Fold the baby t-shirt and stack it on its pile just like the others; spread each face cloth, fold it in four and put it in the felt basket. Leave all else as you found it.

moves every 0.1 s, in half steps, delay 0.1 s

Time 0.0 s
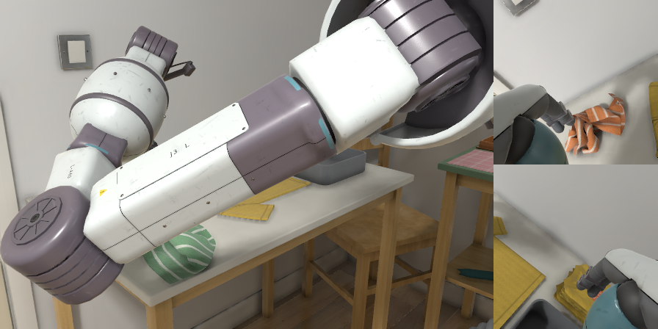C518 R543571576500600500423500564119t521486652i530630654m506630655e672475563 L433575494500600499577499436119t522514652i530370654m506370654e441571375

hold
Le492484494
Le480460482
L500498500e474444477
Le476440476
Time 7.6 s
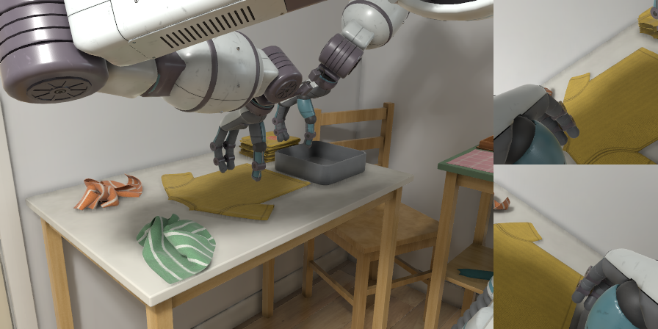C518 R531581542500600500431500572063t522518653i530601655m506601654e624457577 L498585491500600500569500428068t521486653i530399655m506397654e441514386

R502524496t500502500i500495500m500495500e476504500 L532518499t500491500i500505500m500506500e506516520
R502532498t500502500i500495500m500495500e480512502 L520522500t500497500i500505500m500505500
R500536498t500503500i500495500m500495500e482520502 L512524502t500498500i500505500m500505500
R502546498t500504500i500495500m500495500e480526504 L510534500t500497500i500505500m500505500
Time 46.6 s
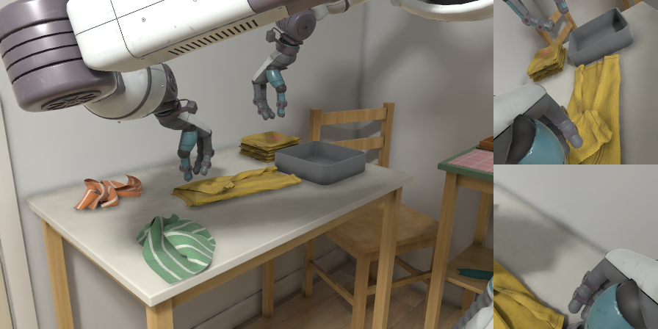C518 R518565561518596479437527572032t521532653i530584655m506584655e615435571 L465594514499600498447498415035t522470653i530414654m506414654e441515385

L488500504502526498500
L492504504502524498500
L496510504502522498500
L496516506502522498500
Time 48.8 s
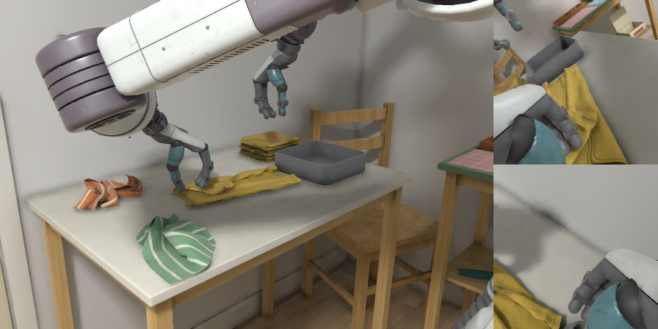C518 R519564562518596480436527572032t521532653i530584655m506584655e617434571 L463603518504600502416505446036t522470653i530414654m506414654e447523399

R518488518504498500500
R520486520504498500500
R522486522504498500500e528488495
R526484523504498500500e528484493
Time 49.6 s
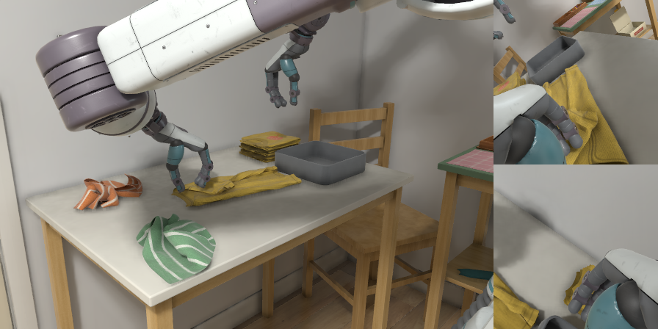C518 R529558572518597486433522571032t521532653i530584655m506584655e632431570 L463604518505600502416505446036t522470653i530414654m506414654e447523399

R538478525506496500500e546488489
R540480523504496500500
R540482523504496500500
R540480525506494500500
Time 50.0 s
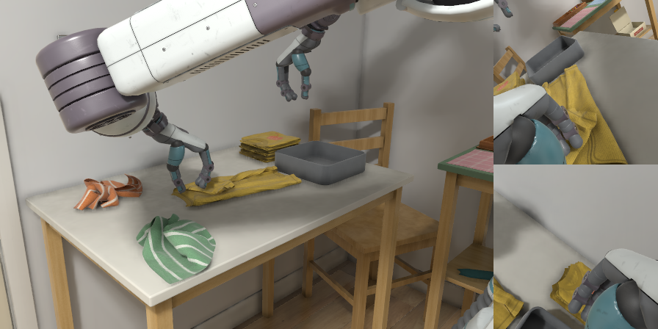C518 R537554577518598491431519570032t521532653i530584655m506584655e643430567 L463604518505600502416505446036t522470653i530414654m506414654e446523399

R544484521506494500500
R544486517504494500500e558504487
R542486515504494502500e558504485
R540486511504492502500e560512485
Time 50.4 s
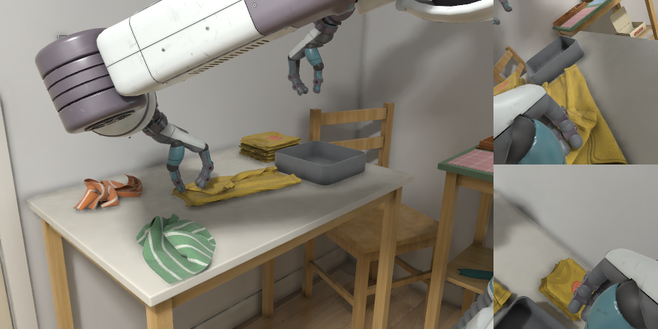C518 R546550582517598495428516567032t521532653i530584655m506584655e656431565 L463603518504600502416505446036t522470653i530414654m506414654e446523399

R538490507504492502500
R536494505504490502500
R534494503504490502500
R530496497504490502500
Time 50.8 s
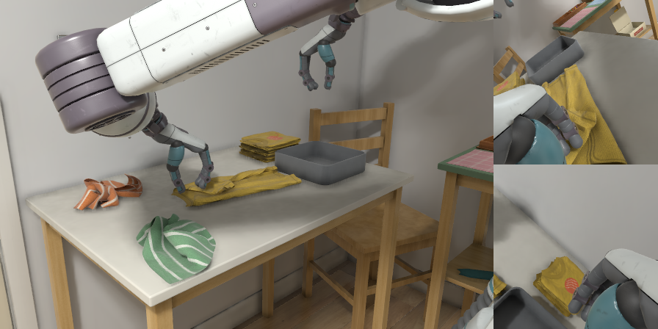C518 R554548584515599499423512563032t521532653i530584655m506584655e670437561 L463603518504600502416505446036t522470653i530414654m506414654e446523399

R526498492504488504500e556536485
R520502488502486504500e556548487
R516506486502486504500e550554489
R514512482502486506500e550560487
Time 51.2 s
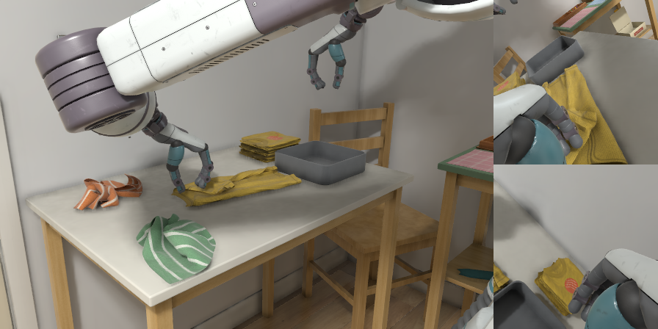C518 R559548582512599503417508556032t521532653i530584655m506584655e681446559 L463603518504600502416505446036t522470653i530414654m506414654e447523399

R510514482500488506500e548564487
R508524482498494506500e540576489
R506528488496500504500e528578493
R504530496492508504500e520574494
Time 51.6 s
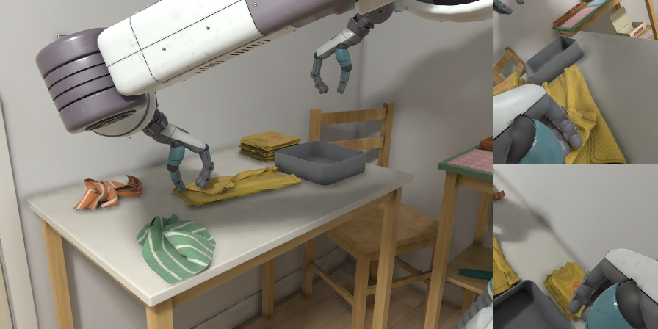C518 R561552578507600503414504550032t521532653i530584655m506584655e690462556 L463603518504600502416505446036t522470653i530414654m506414654e446524399

R504528506490514502500e516568496
R504532506488518502500e510566500 L502506498500500500500
R500530506488518502500e502560500
R494528504490518502500e498560498
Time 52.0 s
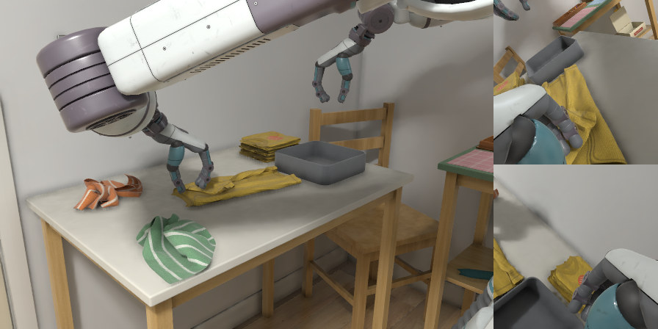C518 R561558578505600495419507558032t521532653i530584655m506584655e692475556 L463604518504600502416505446036t522470653i530414654m506414654e447523399

R488532498488516500500e494562502
R482528496488514500500e486556506
R474528492488514500500e480560508
R472534487488512500500e472558511
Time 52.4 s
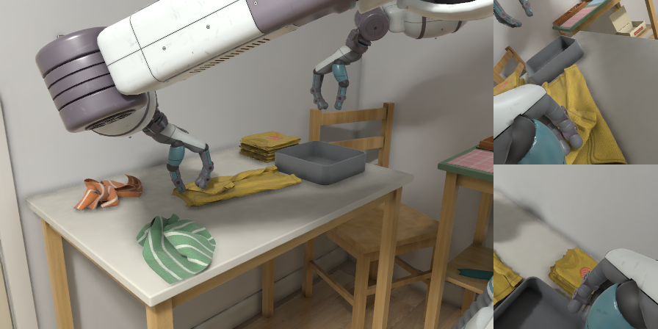C518 R559564578503599486426512566032t521532653i530584655m506584655e689488557 L462603518504600503416505446036t522470653i530414654m506414654e447523399

R468522489490510500500e472550511
R466522485490510498500e470552511
R462524481490508498500e462548513
R458518481492506498500e460540515
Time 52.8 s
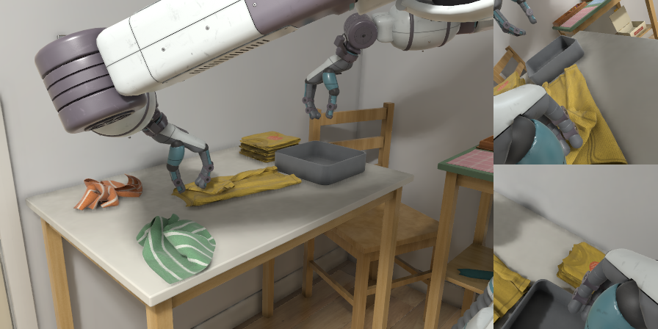C518 R551570574502597477432518571032t521532653i530584655m506584655e682498559 L463604518504600502416505446036t522470653i530414654m506414654e446523399

R456518481492506498500e458538515
R454516479492504498500e454534515
R452510479494504498500e452528517
R454510477496504496500e448524517
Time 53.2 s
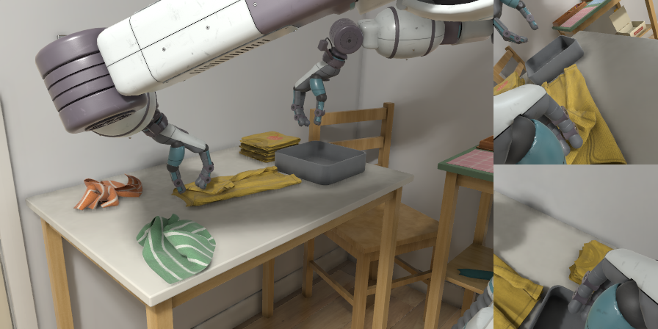C518 R542573570503596472434523572032t521532653i530584655m506584655e672505563 L462603518504600502416505446036t522470653i530414654m506414654e447523399

R454510477496502496500e448522517
R452500477496500498500e448516517
R454504477496500496500e446514517
R454500479498502496500e446510517
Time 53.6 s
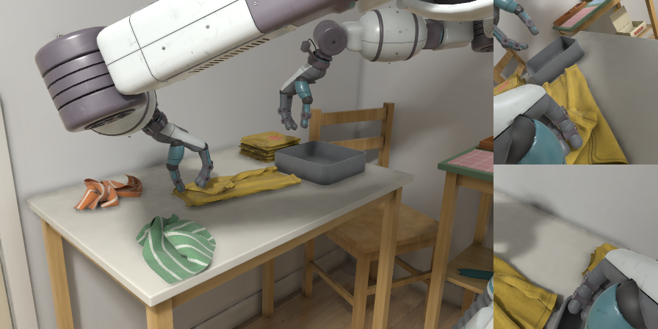C518 R532575564505595468436527572032t521532653i530584655m506584655e661510566 L463604518504600502416505446036t522470653i530414654m506414654e446524399

R456496481500502496500e446504515
R460498479500500494500e446502515
R460496481502498494500e448500515
R462494481e450498513
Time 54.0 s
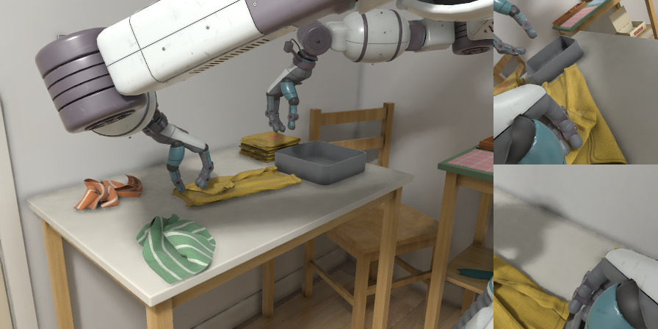C518 R523574560508594468438530572032t521532653i530584655m506584655e649510570 L463603518504600502416505446036t522470653i530414654m506414654e446523399

R464494483502500496500e452496511
R466492485502500496500e452492511
R468492487504500496500e454490511
R472492487504500494500e456490511
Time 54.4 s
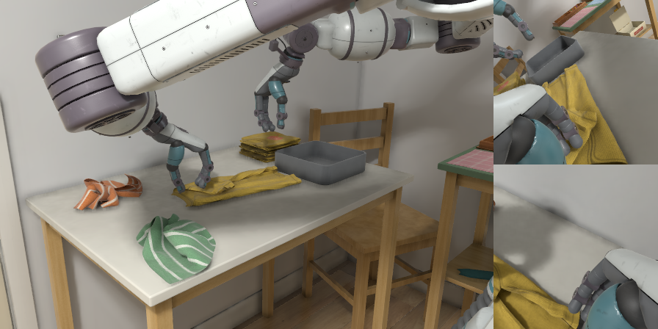C518 R515573557511595469438531573032t521532653i530584655m506584655e640509572 L463603518504600502416505446036t522470653i530414654m506414654e447523399

R474490489504500496500e460488509
R474490490504500496500e464488507
R478492492504498496500e466488507
R480490492504498496500e468488507
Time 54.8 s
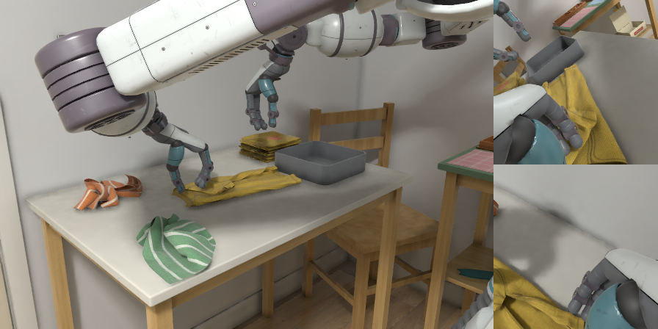C518 R510571555515595472439531573032t521532653i530584655m506584655e631506574 L463603518504600502416505446036t522470653i530414654m506414654e447523399

R482492492504500496500e472490505
R484492494e474488504
R486492496504500498500e478488504
R490496496e480492502
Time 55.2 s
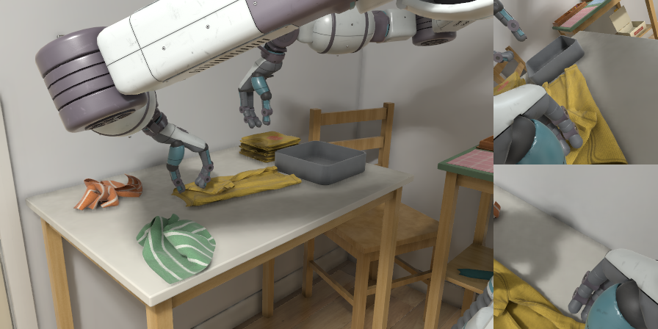C518 R506569554517595475440530574032t521532653i530584655m506584655e626504575 L462603518504600502416505446036t522470653i530414654m506414654e446523399

R488492496502500498500e484492502
R492496498502500498500e486492502
R494500498
R496496500502500500500
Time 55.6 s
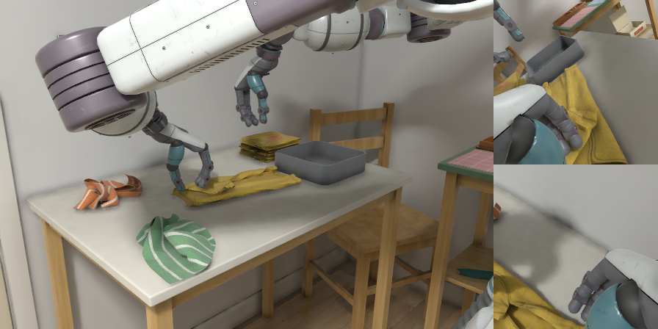C518 R504569553518595476440530574032t521532653i530584655m506584655e623503575 L463604518504600502416505446036t522470653i530414654m506414654e446523399

R498496500
hold
hold
L500504500
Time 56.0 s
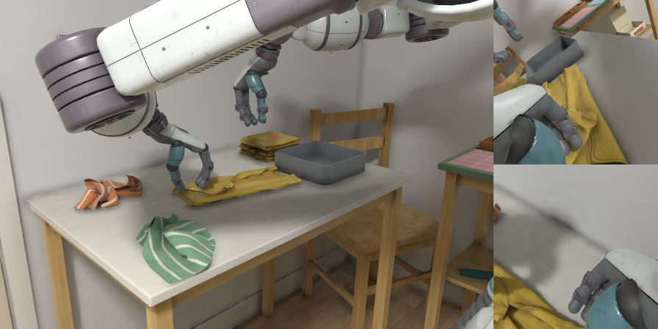C518 R504568553518596477440529575032t521532653i530584655m506584655e622502575 L463603518504600502416505446036t522470653i530414654m506414654e446523399

L500510500
L500518500500500502500
L500524502
L502524502498500502500
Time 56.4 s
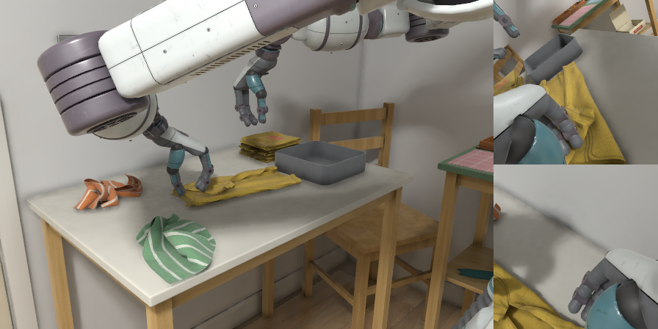C518 R504568553518596477440529575032t521532653i530584655m506584655e623502575 L462607518503600502416504446036t522470653i530414654m506414654e447525399

L502522500
L502516500
Li500499500
L500510498m500498501
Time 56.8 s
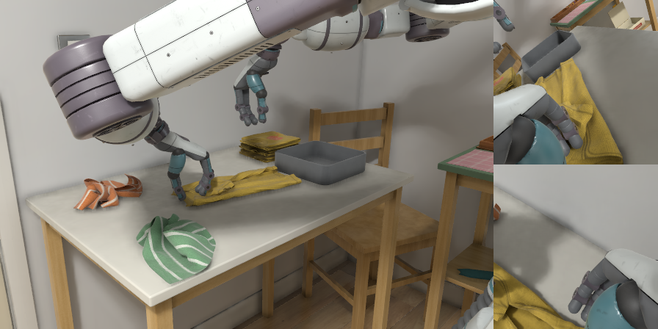C518 R504568553518596477440529575032t521532653i530584655m506584655e623502575 L463609518503600502416504446034t522470653i529416654m506415654e448526400

Li501498501
L500508498498500502500i501497501m500497501
L500506498m500497502
hold
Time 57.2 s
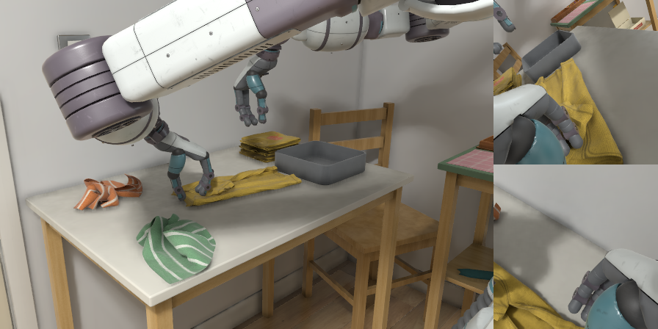C518 R504568553518596477440529574032t521532653i530584655m506584655e622502575 L463609518503600502416504445035t522470653i530415654m506414654e448526400

Lm500497502
Li500497501
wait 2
L502508500t500499500i500501500m500500501
Lt500495499i500504499m500502499
L504506502t500497500i500503500m500503500
Lt500496500i500503500m500501500
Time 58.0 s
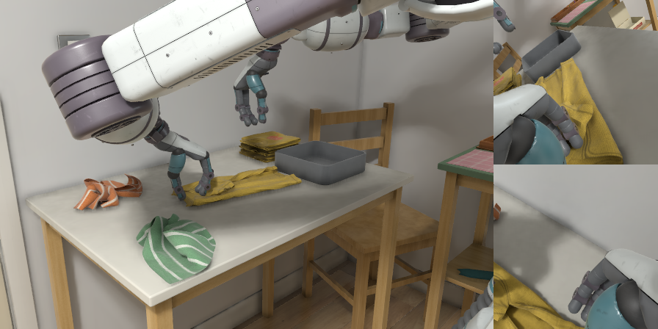C518 R504568553518596477440529575032t521532653i530584655m506584655e623502575 L463609518503600502416503445031t522468653i530416654m506416654e448526400

Lt501488497i500508498m500504499
L502506500t502474492i500517495m500508497
Lt503467487i499523492m500512496
L502506500t503476490
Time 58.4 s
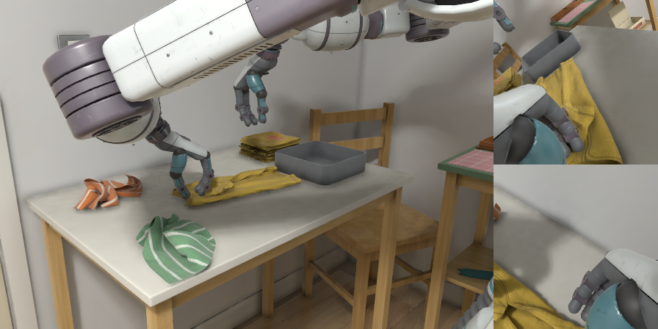C518 R504568553518596477440529575032t521532653i530584655m506584655e623502575 L463609518503600502416503446004t523450648i530428651m506423652e448526400

Lt502484494i500513496m500507499
L502504502t502486495i500512496
L502504502t502485494i500514495m500503500
L504506502t502487496i499513496m500503501
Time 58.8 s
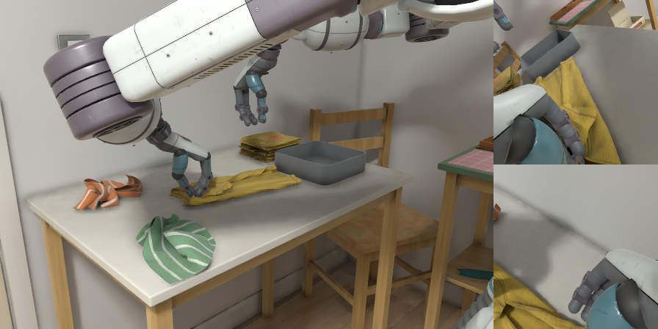C518 R504568553518596477440529575032t521532653i530584655m506584655e623502575 L464609519502600502416503446000t522446648i530430652m506431650e448526401

Lt502489497i500512497
L502508502t502490497
L502508500t502488496i500512496m500502500
L504508500t502490497i500510497
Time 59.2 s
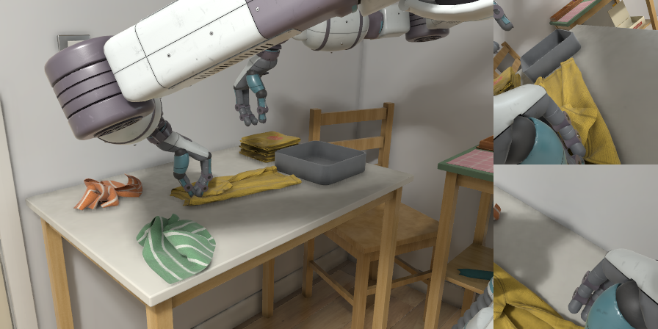C518 R504568553518596477440529575032t521532653i530584655m506584655e623502575 L464609519502600502416503446000t522447649i530432653m506433651e448526401

Lt502487496i499512496m500502500
L504506500
Lt504477489i499518492m500505498
L502506502t505475488i500520491m501506498
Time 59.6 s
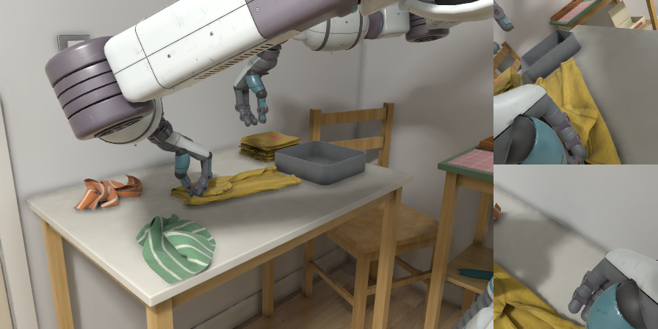C518 R504568553518596477440529575032t521532653i530584655m506584655e623502575 L465609519502600502416503446000t520445650i529434653m506435651e448526401

Lm501506498
hold
L500506498t505476488m500507497
Li494515493
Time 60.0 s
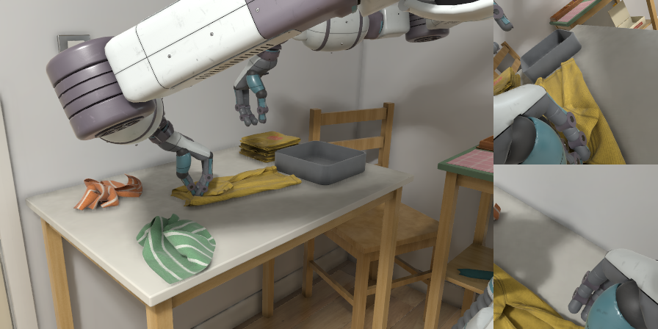C518 R504568553518596477440529575032t521532653i530584655m506584655e623502575 L465609520502600502416503445000t521441649i535438652m506436652e448526401

L500506498
Lm501508497
Li496517492
hold
Li498519491
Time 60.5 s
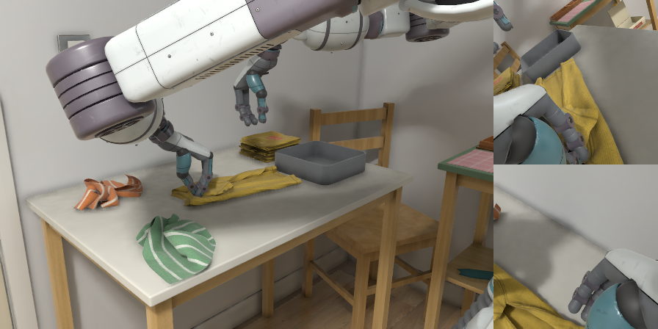C518 R504568553518596477440529575032t521532653i530584655m506584655e623502575 L465609519502600501416503446000t517442648i528436653m506435652e448526401

Lt509475488
Lt509475488
Lm500510495
Li500520490
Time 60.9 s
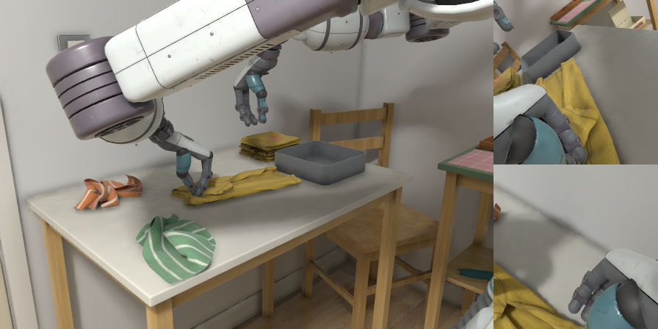C518 R504568553518596477440529575032t521532653i530584655m506584655e623502575 L465609520502600502416503445000t518442649i529436653m506435653e448526401

hold
hold
Lm502509496
R498502500
R496504498
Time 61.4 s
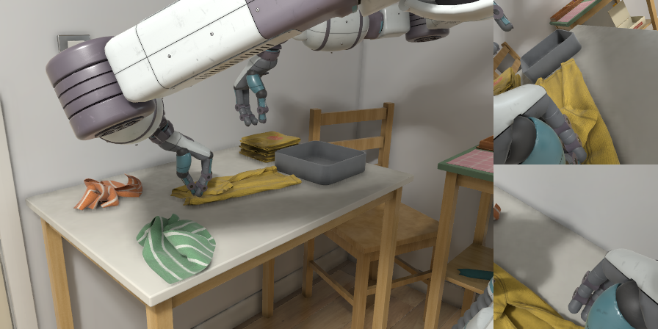C518 R504568553518596477440529575032t521532653i530584655m506584655e622502575 L465609520502600502416503446000t517441648i529436653m505435653e448526401

R494508496
R492508496
R490508496
R490508496500498500500
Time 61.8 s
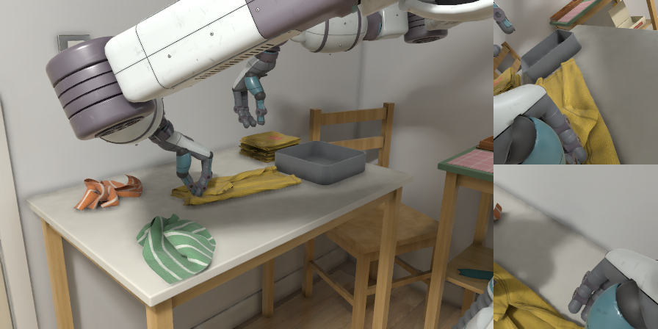C518 R503569552518596477440529575032t521532653i530584655m506584655e621503575 L465609520502600502416503445000t517441648i529436653m505435653e448526401

R492510494
R494510494
R492508496
R492508496
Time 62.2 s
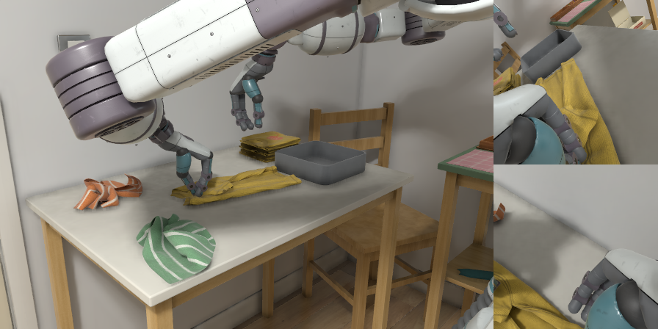C518 R501571551519596477440529574032t521532653i530584655m506584655e619505575 L465609520502600502416503445000t517441648i529436653m505435653e448526401

R492510496
R492510496
R492508496
R492508496
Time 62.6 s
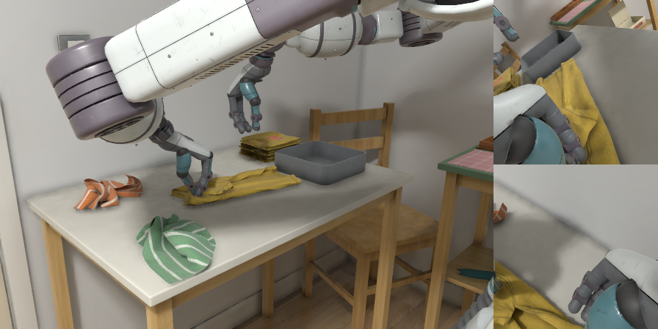C518 R499573550519596477440529574032t521532653i530584655m506584655e617506574 L465609520502600502416503445000t517441648i529436653m505435653e448526401

R492510496500498500500
R492510496
R494510496
R494510496
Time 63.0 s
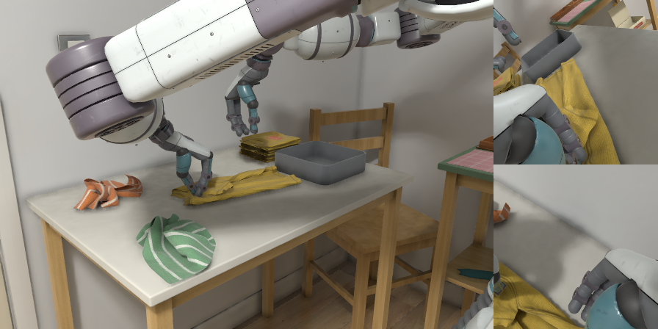C518 R498575549519596477439529574032t521532653i530584655m506584655e616507574 L465609520502600502416503445000t517441648i529436653m505435653e448526401

R492508496
R492508496
R492508496
R492510496e490498500
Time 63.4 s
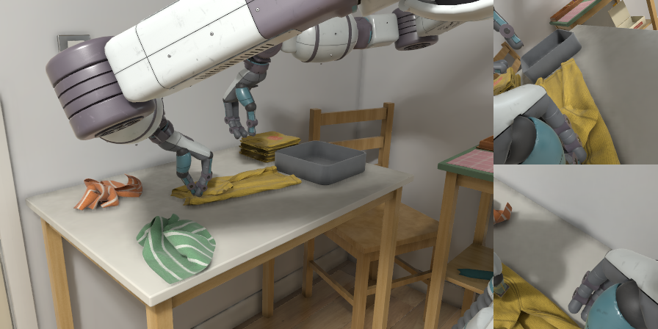C518 R497576548519596477439530573032t521532653i530584655m506584655e614508573 L465609520502600502416503445000t517441648i529436653m505435653e448526401

R492510496
R492508496500498500500
R492510496
R492510496
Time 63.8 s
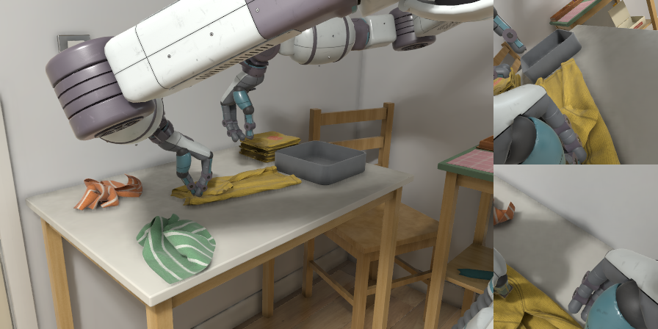C518 R495578547519596477438530573032t521532653i530584655m506584655e612508573 L465609520502600502416503445000t517441648i529436653m505435653e448526401

R494510496
R494508496
R492508496
R492510496
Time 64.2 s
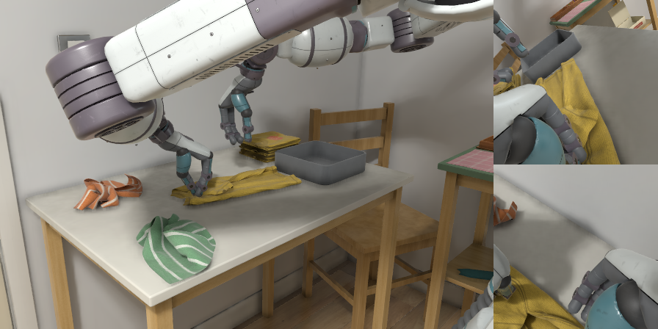C518 R494580546519596477438530573032t521532653i530584655m506584655e611509573 L465609520502600502416503445000t517441648i529436653m505435653e448526401

R492510496
R492510496
R492508496
R494510498500498500500
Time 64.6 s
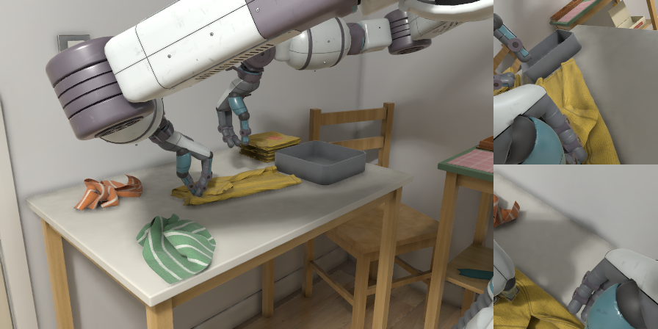C518 R492582545519596477438530573032t521532653i530584655m506584655e609511572 L465609520502600502416503445000t517441648i529436653m505435653e448526401

R494510498
R494510496
R492510496
R492510496
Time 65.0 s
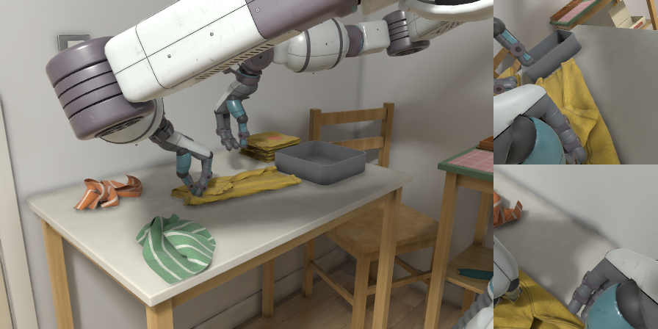C518 R491584544519596478438530572032t521532653i530584655m506584655e607512572 L465609520502600502416503445000t517441648i529436653m505435653e448526401

R492510496
R492510496
R494510496
R494510496
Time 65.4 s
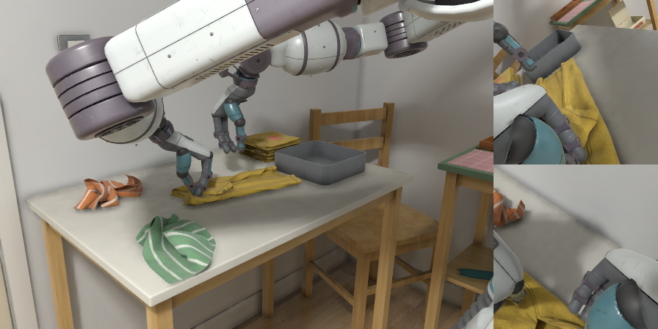C518 R489586543519596478438530572032t521532653i530584655m506584655e606513571 L465609520502600502416503445000t517441648i529436653m505435653e448526401

R494510496
R492510498
R492510498500498500500
R494510496
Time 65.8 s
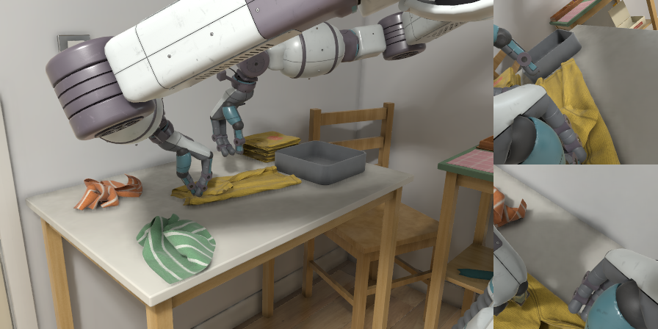C518 R488588543520596478437530572032t521532653i530584655m506584655e604514570 L465609520502600502416503445000t517441648i529436653m505435653e448526401

R494510496
R494510496
R494510496
R494510498
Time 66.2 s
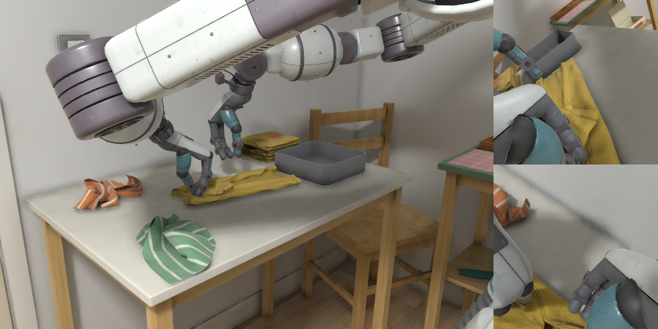C518 R487590541520596478437530572032t521532653i530584655m506584655e603515570 L465609520502600502416503445000t517441648i529436653m505435653e448526401

R494510498
R494510498
R494512498
R496512498e494498498
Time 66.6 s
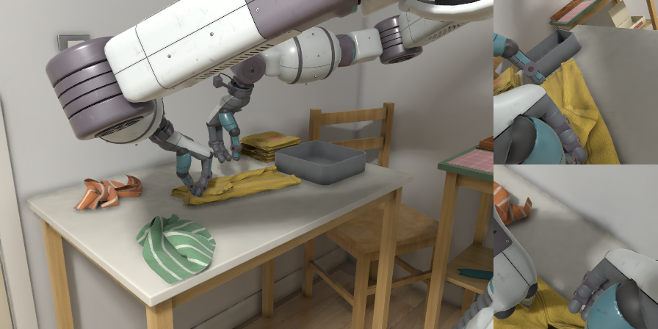C518 R486592541520596478437530572032t521532653i530584655m506584655e602516569 L465609520502600502416503445000t517441648i529436653m505435653e448526401

R496512496
R496510498
R496514496
R496512498
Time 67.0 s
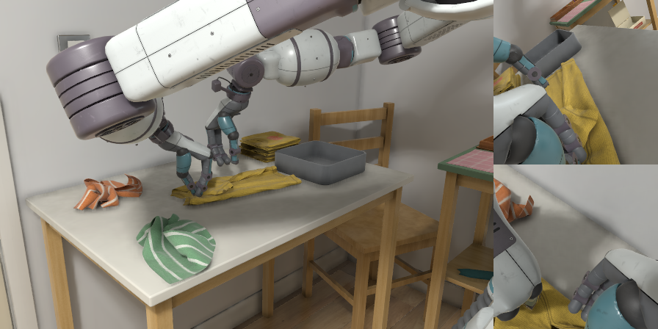C518 R485594540520596478437530572032t521532653i530584655m506584655e601517569 L465609520502600502416503446000t517441648i529436653m505435653e449526401

R498512500
R500514500
R500512500
R498512500
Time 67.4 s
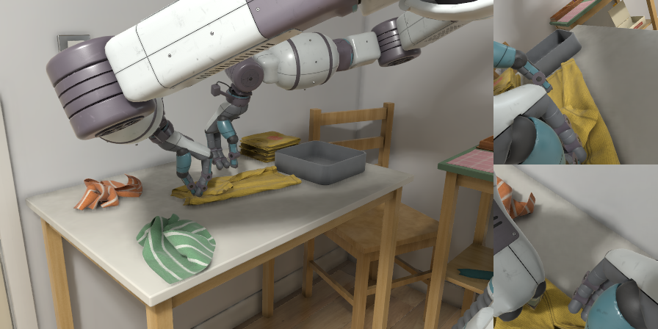C518 R485597540520596478437530572032t521532653i530584655m506584655e601518568 L465609520502600502416503446000t517441648i529436653m505435653e448526401

R498512500
R498514500
R498512500
R498512500500498500500
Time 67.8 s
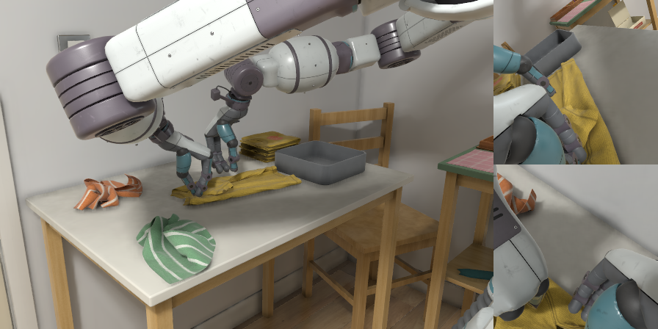C518 R484599540520596478437530572032t521532653i530584655m506584655e600519567 L465609520502600502416503446000t517441648i529436653m505435653e448526401

R500512500
R500512500
R498512500
R498512500
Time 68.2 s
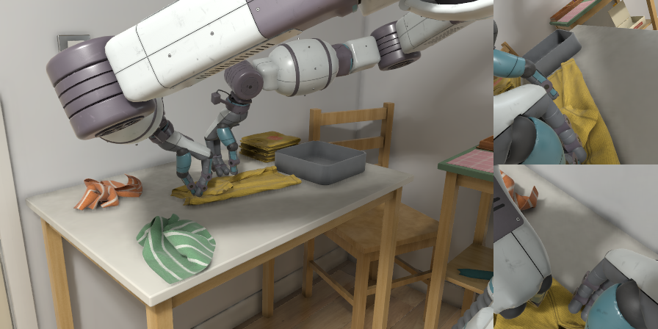C518 R484601540520596478436530571032t521532653i530584655m506584655e600520567 L465609520502600502416503446000t517441648i529436653m505435653e448526401

R500512500
R500512500
R498512500
R500510500
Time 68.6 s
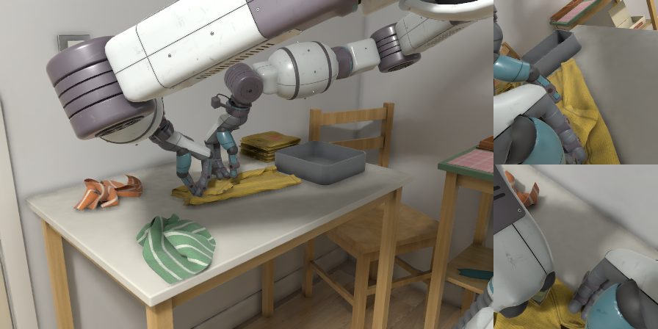C518 R484604540520595478436530571032t521532653i530584655m506584655e600522566 L465609520502600502416503446000t517441648i529436653m505435653e448526401

R504506502
R508502502
R510500504
R512502504
